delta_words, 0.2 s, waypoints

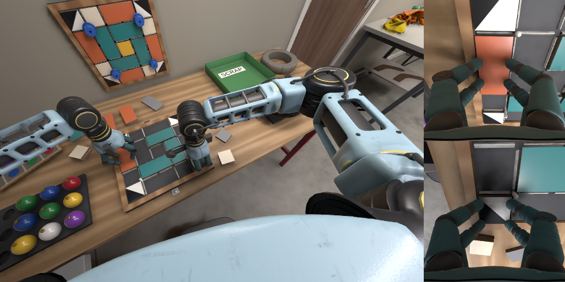R -47 496 238, 0 100 0, -48 0 88, 32, tips 19 -23 131, 19 25 131, -19 25 131, -19 -23 131. L -320 496 254, 0 100 0, 88 0 48, 32, tips 19 23 131, 19 -25 131, -19 -25 131, -19 23 131. Base. Head -14 57. Camera 532, 0 84 54, 100 0 0

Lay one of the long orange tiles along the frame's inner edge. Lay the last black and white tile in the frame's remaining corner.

R up 4 tipaway 0 open 7t500494500i500503500m500504500r500494500 L up 4 tipaway 0 open 7t500506500i500496500m500496500r500506500 B501500500 E501500
